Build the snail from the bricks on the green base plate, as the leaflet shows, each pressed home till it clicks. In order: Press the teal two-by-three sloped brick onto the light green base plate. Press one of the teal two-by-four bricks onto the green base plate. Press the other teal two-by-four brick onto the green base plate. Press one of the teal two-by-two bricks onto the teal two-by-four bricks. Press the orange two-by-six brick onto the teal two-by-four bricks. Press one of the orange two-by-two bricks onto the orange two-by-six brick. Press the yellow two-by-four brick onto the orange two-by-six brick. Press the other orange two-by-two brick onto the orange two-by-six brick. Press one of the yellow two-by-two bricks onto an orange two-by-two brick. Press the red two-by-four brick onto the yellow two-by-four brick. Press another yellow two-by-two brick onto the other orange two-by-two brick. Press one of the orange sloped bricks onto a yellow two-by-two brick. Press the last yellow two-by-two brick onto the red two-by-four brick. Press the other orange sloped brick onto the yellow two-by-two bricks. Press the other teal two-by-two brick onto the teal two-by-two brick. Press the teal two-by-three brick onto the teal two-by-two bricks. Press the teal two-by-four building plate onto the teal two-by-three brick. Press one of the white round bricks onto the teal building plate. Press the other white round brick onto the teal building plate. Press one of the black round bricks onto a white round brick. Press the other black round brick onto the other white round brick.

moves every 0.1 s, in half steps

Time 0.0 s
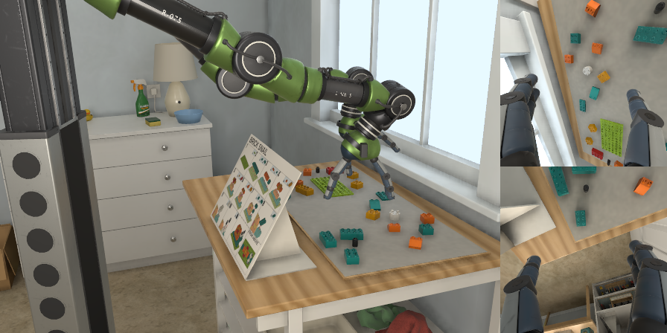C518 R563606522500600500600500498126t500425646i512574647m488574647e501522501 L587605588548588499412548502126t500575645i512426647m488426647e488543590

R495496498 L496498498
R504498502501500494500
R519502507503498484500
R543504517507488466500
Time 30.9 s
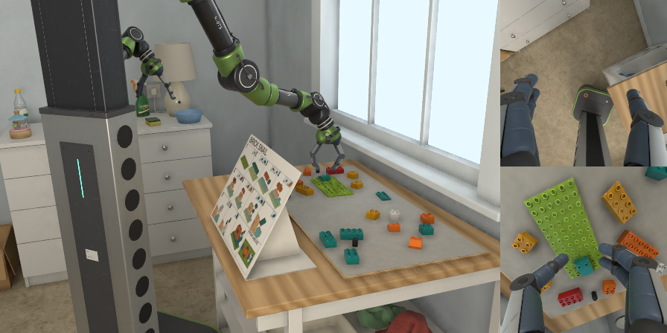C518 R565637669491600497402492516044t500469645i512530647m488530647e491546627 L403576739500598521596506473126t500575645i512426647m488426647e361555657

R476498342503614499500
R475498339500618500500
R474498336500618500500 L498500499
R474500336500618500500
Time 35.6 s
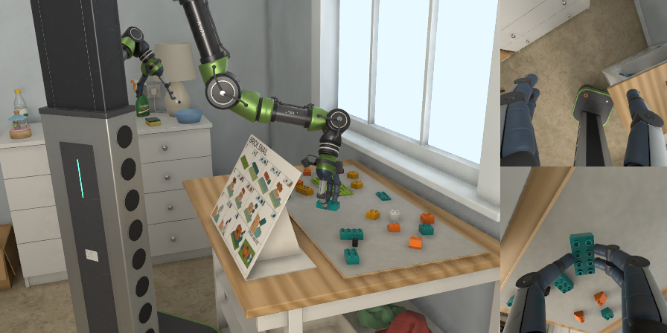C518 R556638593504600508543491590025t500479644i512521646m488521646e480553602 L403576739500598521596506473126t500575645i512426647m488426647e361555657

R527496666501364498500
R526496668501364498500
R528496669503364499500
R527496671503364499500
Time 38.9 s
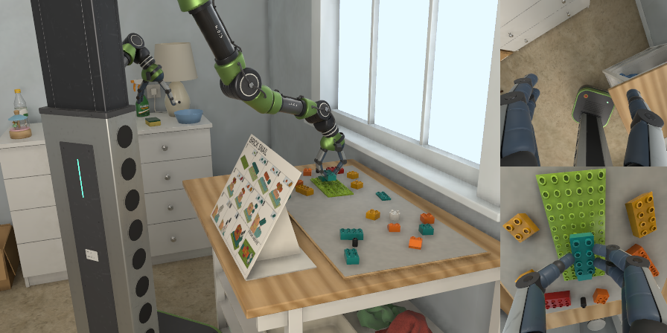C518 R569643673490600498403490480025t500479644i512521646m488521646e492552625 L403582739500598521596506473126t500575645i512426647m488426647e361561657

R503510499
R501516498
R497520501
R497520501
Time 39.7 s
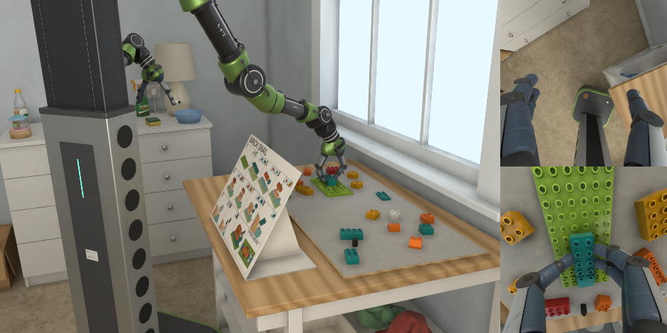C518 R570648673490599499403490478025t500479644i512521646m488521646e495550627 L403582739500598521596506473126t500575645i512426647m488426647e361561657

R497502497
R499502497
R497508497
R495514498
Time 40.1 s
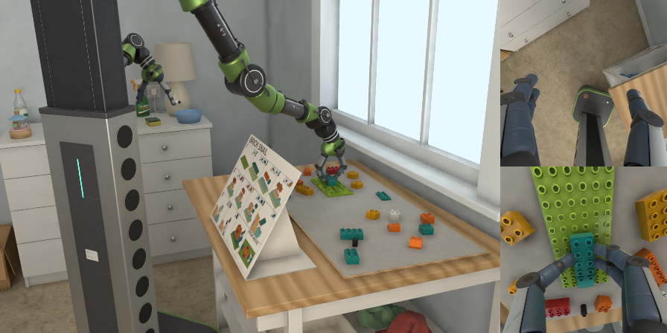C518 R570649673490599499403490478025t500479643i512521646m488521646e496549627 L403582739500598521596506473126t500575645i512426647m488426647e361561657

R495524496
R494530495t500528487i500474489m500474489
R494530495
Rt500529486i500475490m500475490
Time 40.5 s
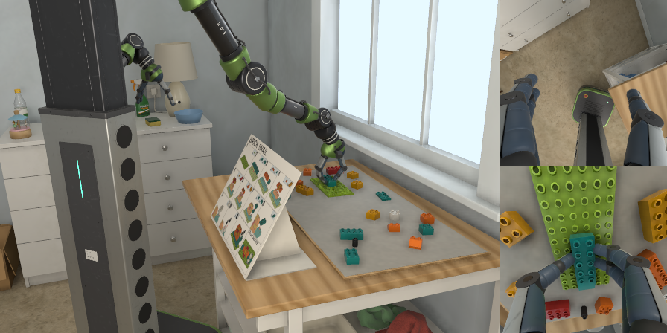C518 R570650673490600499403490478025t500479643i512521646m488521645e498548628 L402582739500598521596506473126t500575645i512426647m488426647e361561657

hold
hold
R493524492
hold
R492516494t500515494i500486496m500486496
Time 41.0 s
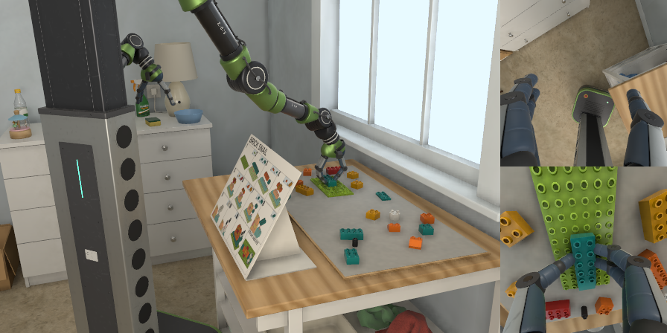C518 R570650673490600499403490478025t500480643i512522645m488522645e498548629 L402582739500598521596506473126t500575645i512426647m488426647e361561657

R495502498t500499500i500499500m500499500
R496496498t500499500i500501500m500501500
R498494499t500498500i500503500m500503500
R498478499t500498500i500503500m500503500
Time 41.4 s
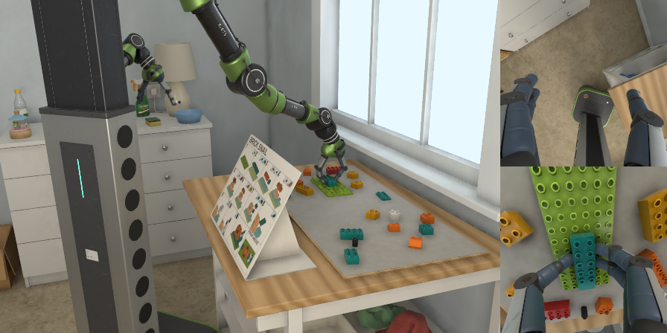C518 R570650673490599498403489478030t500477643i512525646m488524646e497549628 L403582739500598521596506473126t500575645i512426647m488426647e361562657

R496452498 L495498496
R497436488500504500500t500498500i500502500m500502500
R495440472500512500500t500496501i500503500m500503500
R497454435500530500500t500495502i500503501m500504501
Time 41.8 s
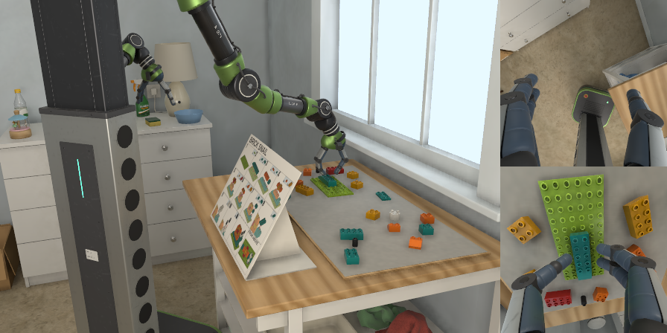C518 R570641671490599499402490482037t500474643i512527646m488527646e492552624 L403582739500598521596506473126t500575645i512426647m488426647e361561657

R496468393500552500500t500495502i500503501
R497478353500572500500
R495488333498582499500
R495494324498586499500
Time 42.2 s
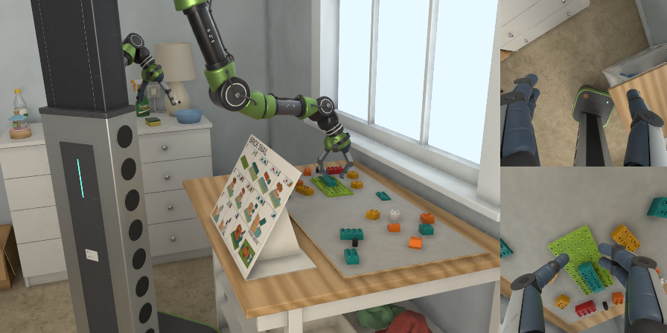C518 R569637648490599503403490522042t500470645i512529647m488529647e483557614 L403582739500598521596506473126t500575645i512426647m488426647e361561657

R494498321498588499500
R494500321497588501500
R496500320497588501500
R496500320497588501500
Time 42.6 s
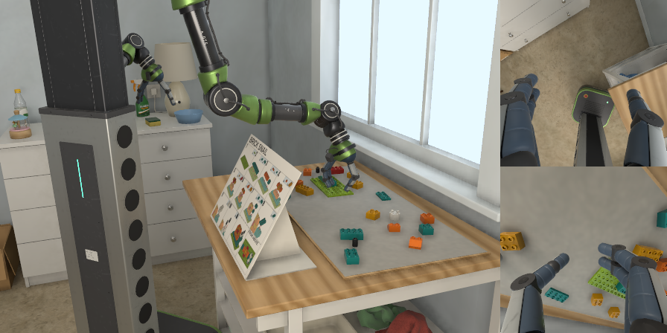C518 R569637618493599508426489566043t500470645i512529647m488529647e479559606 L403582739500598521596506473126t500575645i512426647m488426647e361561657

R495500319497588501500
R494500321497588501500
R495498319497588501500
R494502326497586501500
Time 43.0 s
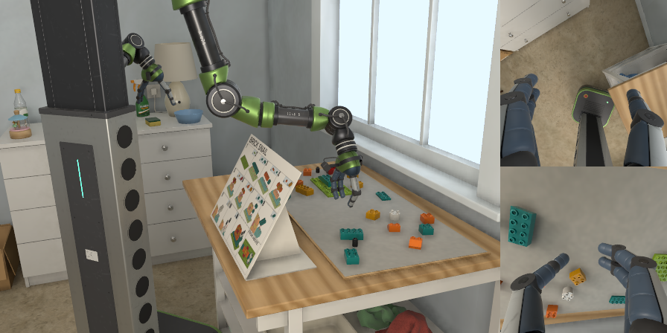C518 R569637589497599510468489594043t500470645i512529647m488529647e480559601 L403582739500598521596506473126t500575645i512426647m488426647e361561657

R494508335497582501500
R495512361496568500500
R498516398496550500500
R498518437497530501500t500499500
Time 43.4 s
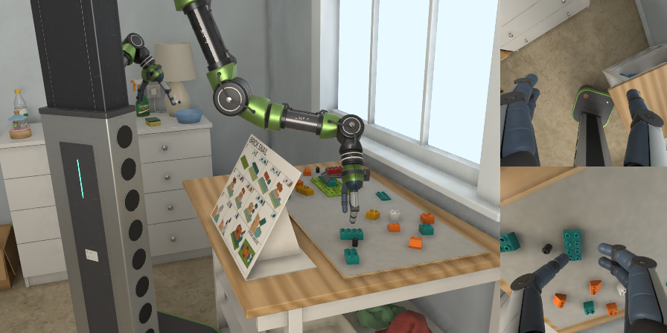C518 R568639567500600510504490599043t500470645i512529647m488529647e487557595 L403582738500598521596506473126t500575645i512426647m488426647e361561657

R497520468498516499500
R497516488
hold
R498502499500500500500
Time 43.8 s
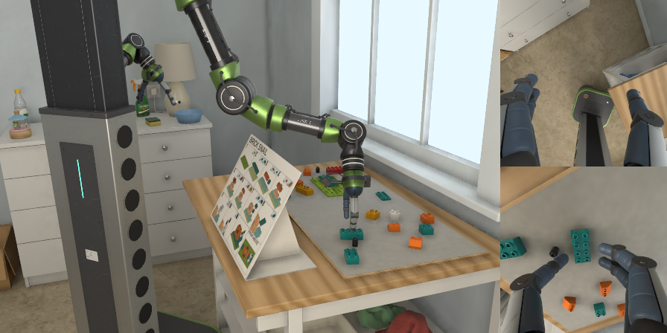C518 R568642564501600509509491599043t500469645i512529647m488529647e490556594 L403582739500598521596506473126t500575645i512426647m488426647e361561657

hold
hold
hold
R497520501
R497542501500502500500
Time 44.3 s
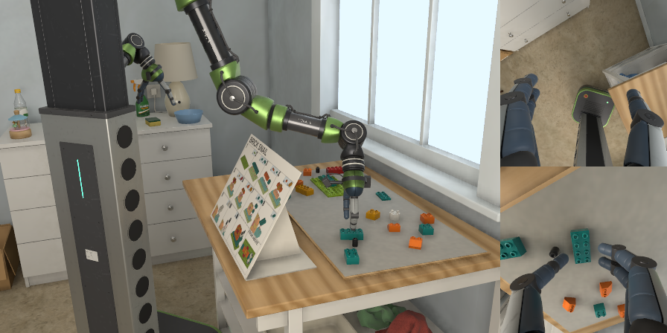C518 R568643564501600509509491599043t500469645i512529647m488529647e490556594 L403582739500598521596506473126t500575645i512426647m488426647e361561657

R497548501
R498538499t500504501i500495500m500496500
R498524499t500511501i500489500m500489500
Rt500509500i500493500m500492500
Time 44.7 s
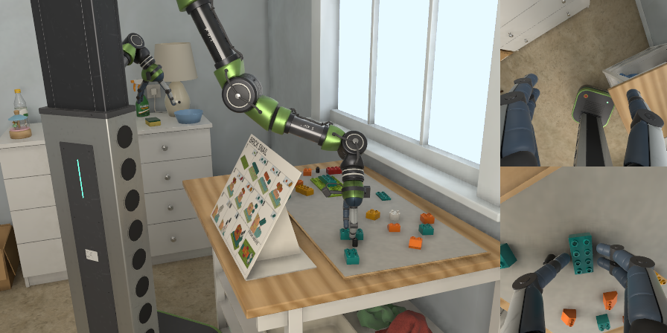C518 R568650565500600509510491599035t500473646i512525647m488526647e494554593 L403582739500598521596506473126t500575645i512426647m488426647e361561657

Rt500509497i500492498m500492498
Rt500519492i500484495m500484495
Rt500528487i500476491m500477491
Rt500530485i500475489m500475489
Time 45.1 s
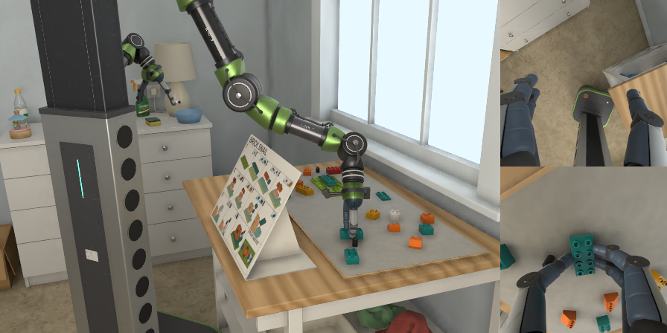C518 R568651565501600509510491599026t500478644i512521646m488521646e495554593 L403582739500598521596506473126t500575645i512426647m488426647e361561657

R498488499t500530485i500474489m500474489
R499476502
R499464517500490500500t500530485
R500460539500476500500
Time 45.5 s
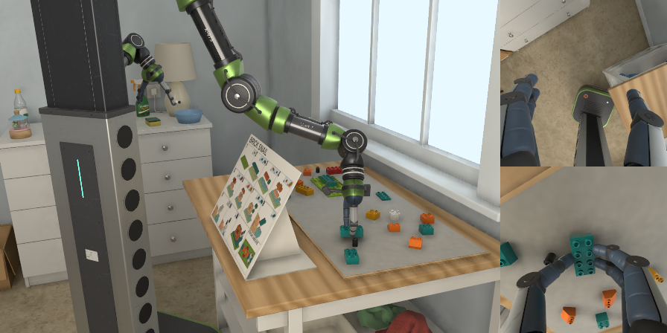C518 R569648565501600509509491599025t500479644i512521646m488521646e493555593 L403582738500598521596506473126t500575645i512426647m488426647e361561657

R501462584500452500500
R504470625500428500500
R505478656500410500500
R507484668500402500500
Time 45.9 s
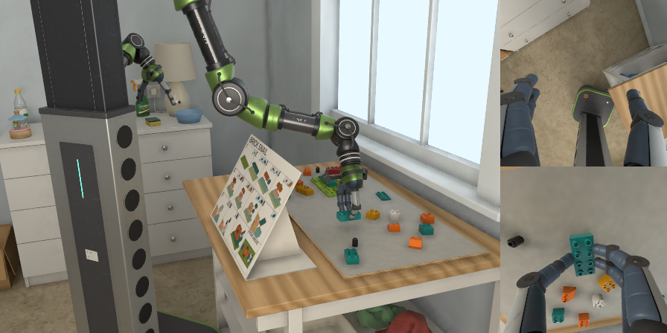C518 R569643580498600509480491598025t500479644i512521646m488521646e485558599 L403582739500598521596506473126t500575645i512426647m488426647e361561657

R507486672503400499500
R507488672503398499500
R506490674503398499500
R508490675503398499500
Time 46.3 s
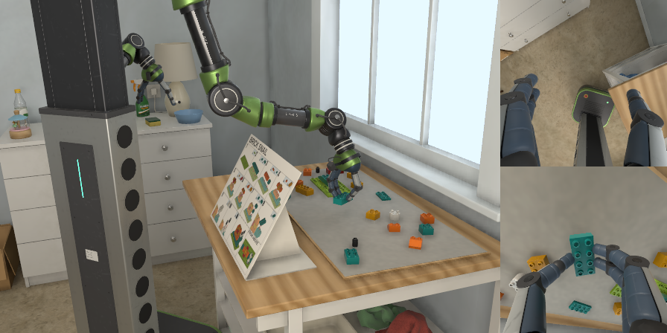C518 R570641612492600505425491565025t500479644i512521646m488521646e480559605 L403582739500598521596506473126t500575645i512426647m488426647e361561657

R508490675503398499500
R508490675503400499500
R506496665503404499500
R508502651503414499500
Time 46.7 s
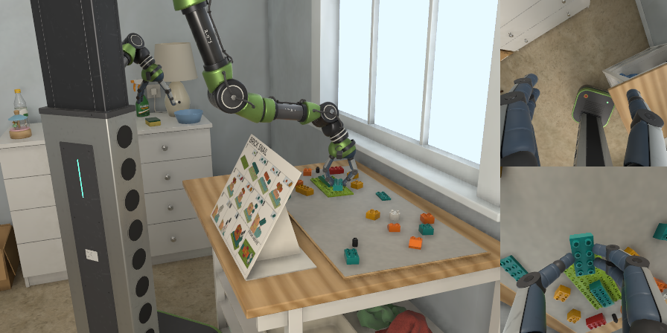C518 R572640641491600500401491513025t500479644i512521646m488521646e483558611 L403582739500598521596506473126t500575645i512426647m488426647e361561657

R504510616502432501500
R504512579502454501500
R501516542503476499500
R501514518503490499500
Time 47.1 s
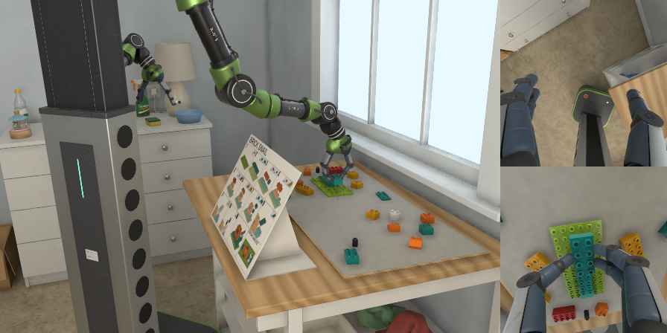C518 R572642657491600497402490481025t500479644i512521646m488521646e488555617 L403582739500598521596506473126t500575645i512426647m488426647e361561657

R500510504
hold
Ri500473488
hold
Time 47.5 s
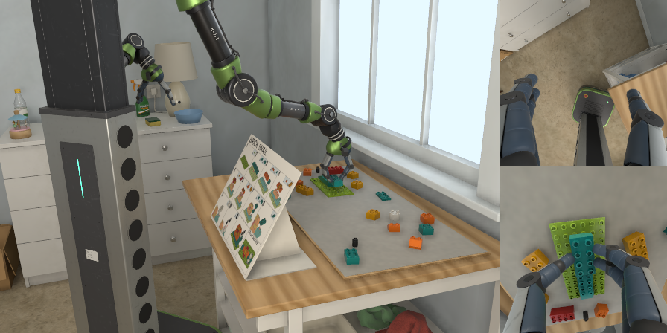C518 R573643658491600498402491480025t500479644i512521646m488521646e489555617 L403582739500598521596506473126t500575645i512426647m488426647e361561657

hold
hold
hold
hold
R497500497
hold
hold
R498498499
Rt500529486m500473488
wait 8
R501500498499498502500
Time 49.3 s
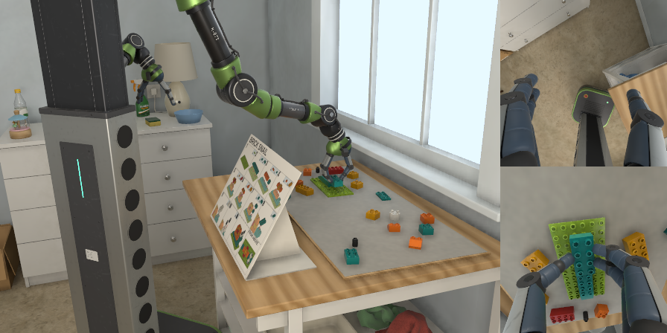C518 R572644658491600498402491480025t500479644i512521646m488521646e489555617 L403582739500598521596506473126t500575645i512426647m488426647e361561657

R504502495498498504500
R504508495
R503514499
R499520502
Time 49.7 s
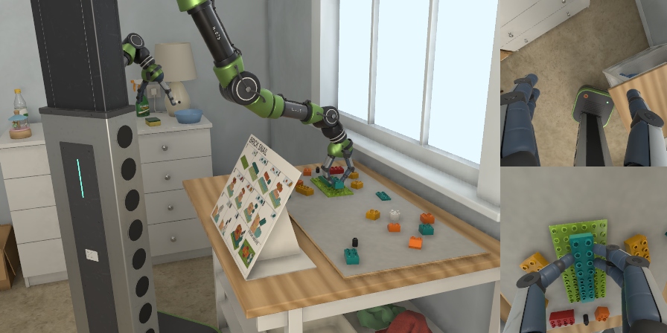C518 R573645657489599497403489480025t500479644i512521646m488521646e491554618 L403582739500598521596506473126t500575645i512426647m488426647e361561657

R497520503
R497514503
R497510501
hold
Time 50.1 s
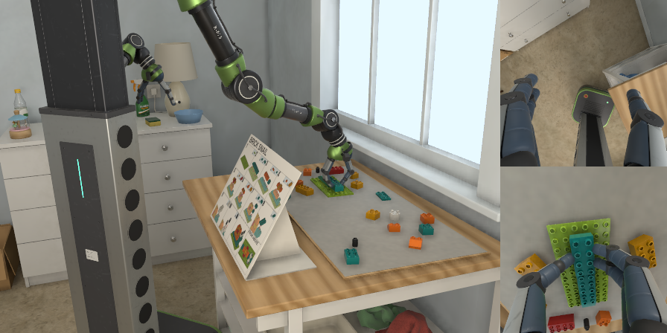C518 R573648658489599497403489479025t500479644i512521646m488521646e493553619 L403582739500598521596506473126t500575645i512426647m488426647e361561657

R497502497
R497500497
R499502497
R496508498
R495516498
R493524497
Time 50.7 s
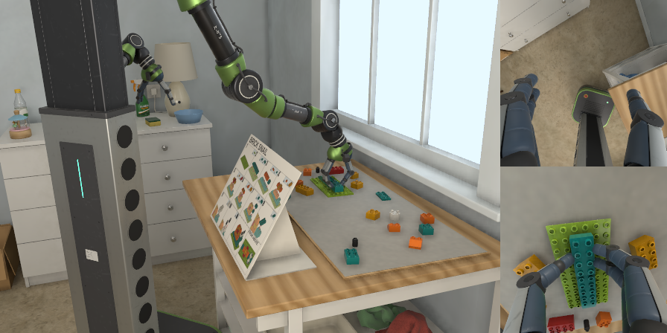C518 R573649658489599497403489480025t500479644i512521646m488521646e494553620 L403582739500598521596506473126t500575645i512426647m488426647e361561657

R494530495
R494532495
R494526495t500531485i500475490m500475490
hold
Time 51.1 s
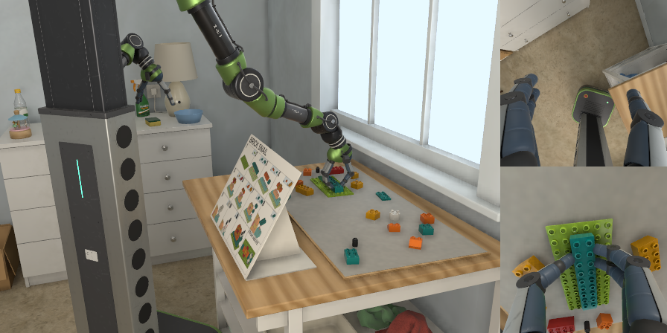C518 R573650658490599498403490480025t500480643i512521646m488521646e495552620 L402582739500598521596506473126t500575645i512426647m488426647e361561657

hold
R495510498t500523490i500480493m500480493
R496498498t500508497i500493498m500493498
R496496498t500499500i500501500m500501500
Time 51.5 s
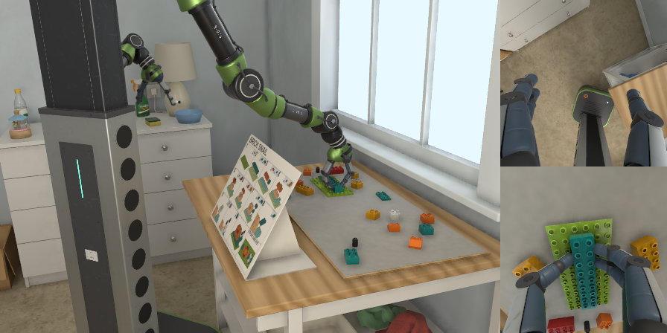C518 R573650658489599497403489480027t500478643i512522646m488522646e494552620 L403582739500598521596506473126t500575645i512426647m488426647e361561657

R498490499t500498500i500502500m500502500
R496468498t500497500i500503500m500503500
R495444498t500499500i500500499m500500499
R483436494498506499500t500496500i500504500m500504500
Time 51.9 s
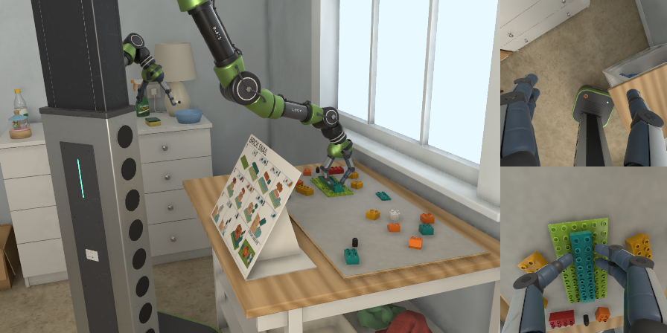C518 R573644658489599497403489480031t500476644i512524645m488524645e491554619 L403582739500598521596506473126t500575645i512426647m488426647e361562657

R463446490495514498500t500495501i500505501m500504501
R421462481486528496500t500495501m500505501
R380474474478544494500
R348486466471554496500t500498501
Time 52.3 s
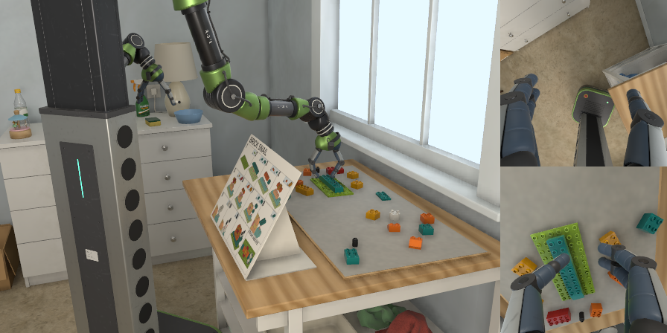C518 R559638654490599491401490497041t500471645i512529647m488529646e479558614 L403582739500598521596506473126t500575645i512426647m488426647e361561657

R337494463467560496500t500498501i500501500
R341506463468560498500
R356514465471554500500
R389518473477542503500
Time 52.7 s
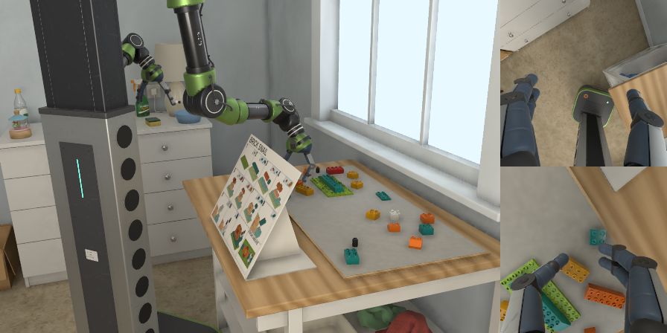C518 R534639648487597478405494531044t500469645i512530647m488530646e466561608 L403582739500598521596506473126t500575645i512426647m488426647e361561657

R423520480483530503500
R458522490
R481522493
hold
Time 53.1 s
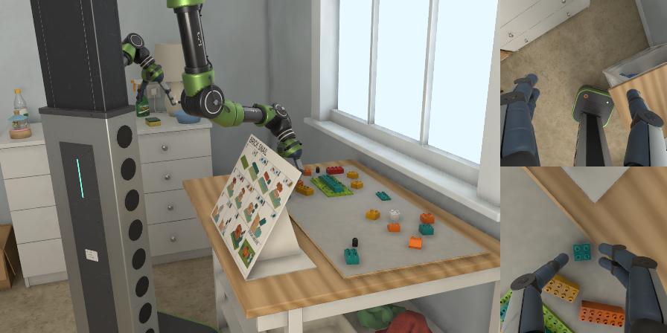C518 R527642646484595474409495540044t500469645i512530647m488530646e464561607 L403582739500598521596506473126t500575645i512426647m488426647e361561657

R498508499
R498502499
hold
hold
R500522500500502500500
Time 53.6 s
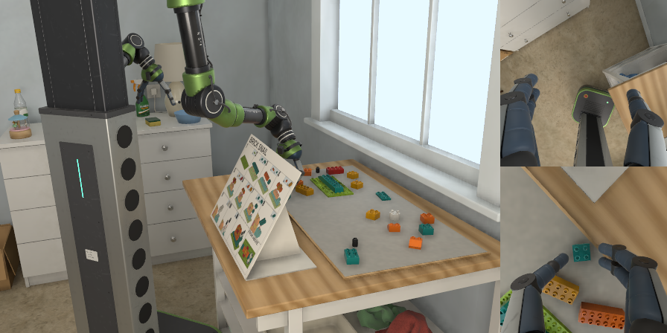C518 R526643646483595474409495540044t500469645i512530647m488530646e464561608 L403582739500598521596506473126t500575645i512426647m488426647e361561657

R501542503
R501548503
R501540503500502500500t500504500i500496500m500496500
R500524500t500508500i500493500m500493500
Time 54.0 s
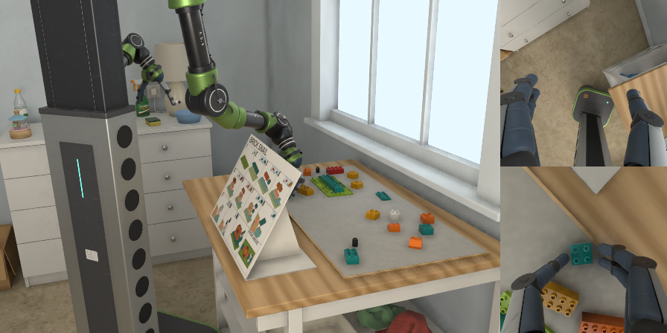C518 R527650647483595474409495542040t500471646i512528647m488528646e467561611 L403582739500598521596506473126t500575645i512426647m488426647e361561657

R499512497t500509498i500493499m500494499
Rt500502500i500497500m500498500
Rt500504500i500495500m500496500
Rt500498501
R500498500i500499500m500496500
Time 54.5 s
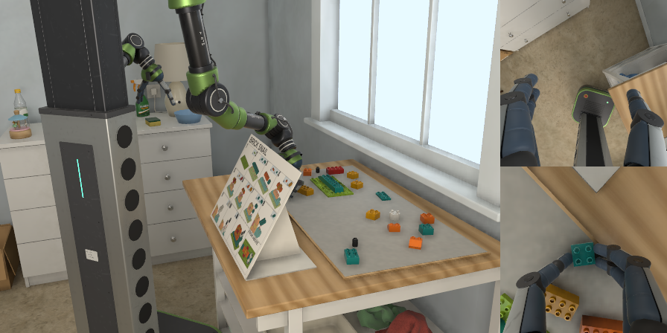C518 R527651647483595474409495542029t500476645i512522647m488523646e467561611 L403582739500598521596506473126t500575645i512426647m488426647e361561657

R500488500t500512496i500492497m500493498
R503476499500498500500t500525490i500484494m500485495
R515462500500494500500t500530486i500479492m500480492
R535454505500486500500t500526488
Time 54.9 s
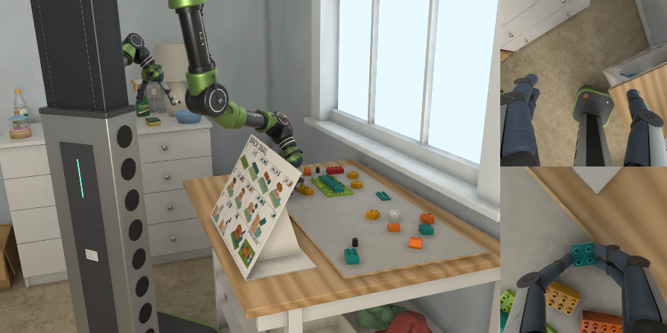C518 R527648647483595474409495541025t500479644i512521646m488522646e467561610 L403582739500598521596506473126t500575645i512426647m488426647e361561657

R573444514500472500500t500525489
R612438520500456500500
R645448525500444500500t500524490i500480493m500480493
R659468527501438498500
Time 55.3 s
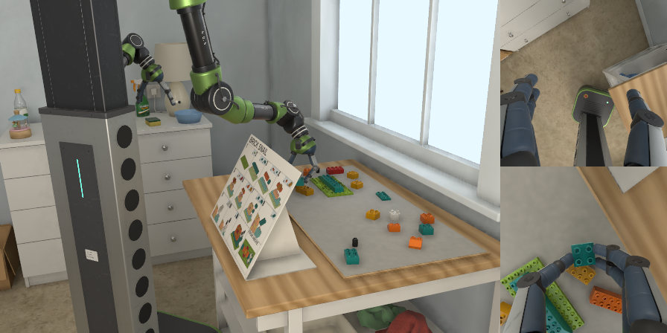C518 R543639650488595471402494521025t500479644i512521646m488522646e472560614 L403582739500598521596506473126t500575645i512426647m488426647e361561657

R659490527501438498500
R646506523501442498500
R609516517501456498500
R570522510501470498500
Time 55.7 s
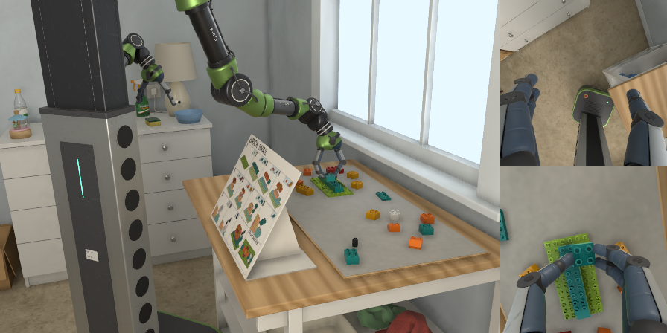C518 R568639654498595468401494488025t500479644i512521646m488522646e487555622 L403582739500598521596506473126t500575645i512426647m488426647e361561657

R533522504t500523491m500481493
R513520501
hold
hold
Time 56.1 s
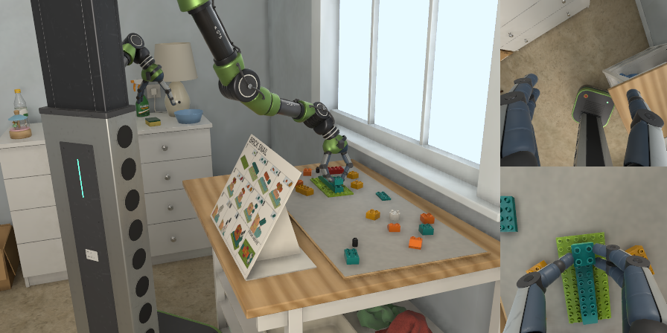C518 R573642655500595468402494481025t500479644i512521646m488522646e491552624 L403582739500598521596506473126t500575645i512426647m488426647e361561657

R498500499501500498500
hold
Rt500522491i500481493
hold
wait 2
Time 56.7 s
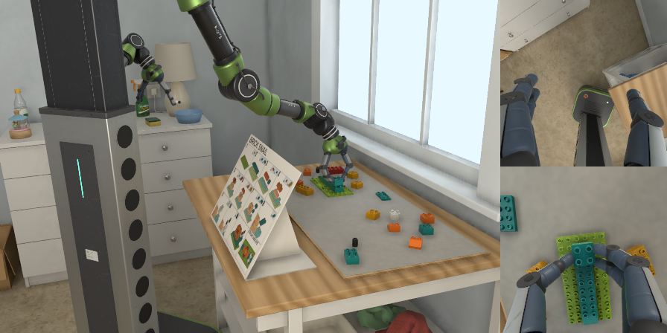C518 R573643655501595469402495481025t500479644i512521646m488522646e491553624 L403582739500598521596506473126t500575645i512426647m488426647e361561657

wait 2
R501502498501502503500
R503504499502502505500
R503506499
R501506498501502503500
